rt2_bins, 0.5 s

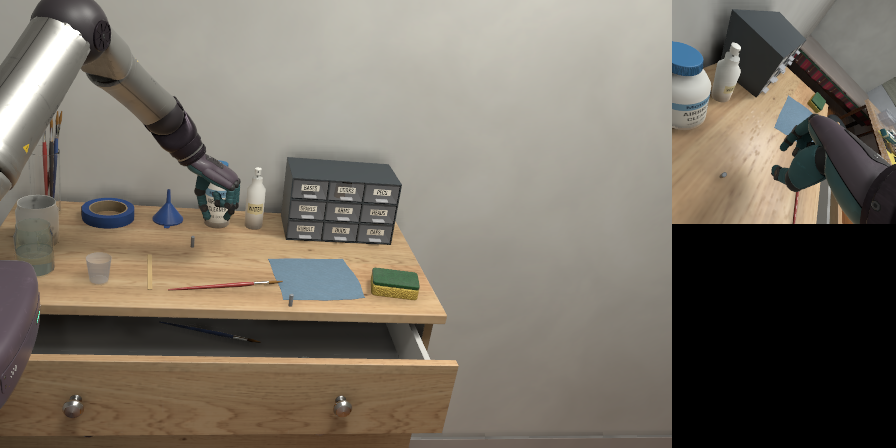R 396 561 924, 0 0 -100, 100 6 0, 13, tips 15 27 124, 15 66 125, 6 44 74, -10 40 66, -21 39 60. Camera 358 -735 1513, 20 89 -41, 98 -16 13

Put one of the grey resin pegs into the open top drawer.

0 108 157 113 127 128 129 219 128 128 128 128 128 128 128 128 128 128 128 128 128 128 128
